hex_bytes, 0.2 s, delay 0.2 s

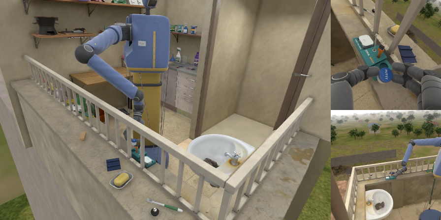R -174 795 1124, -5 69 -72, -97 -21 -14, 26, tips 0 -26 159, 15 22 160, -15 24 160. Base. Camera 1693, 2 43 90, 100 -5 0

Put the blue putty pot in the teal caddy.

83D80685B800800800D81800800800800800800800800800800800800
